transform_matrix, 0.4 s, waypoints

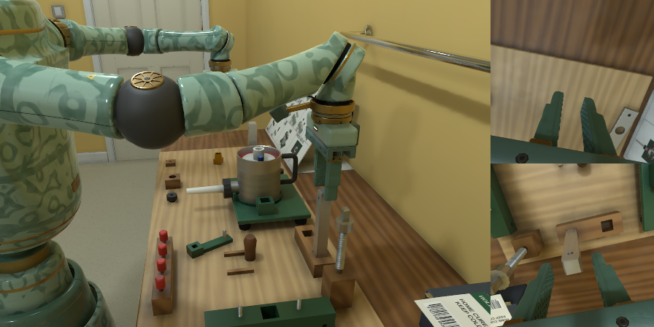R 639 -253 185, 0 0 -100, 0 100 0, 44. L 524 399 158, 1 0 -100, 100 -3 1, 22. Base. Camera 412 -822 485, 14 91 -39, 99 -15 -1
right matrix: -1.000 0.002 -0.003 0.639 0.002 1.000 0.000 -0.253 0.003 0.000 -1.000 0.185; gripper: 0.044
left matrix: 0.030 1.000 0.007 0.524 1.000 -0.030 0.003 0.399 0.003 0.007 -1.000 0.158; gripper: 0.022
base: 0.000 0.000 0.000

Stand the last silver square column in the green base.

right matrix: -1.000 0.002 -0.001 0.639 0.002 1.000 -0.001 -0.253 0.001 -0.001 -1.000 0.161
left matrix: 0.029 1.000 0.007 0.524 1.000 -0.029 0.003 0.399 0.003 0.007 -1.000 0.159
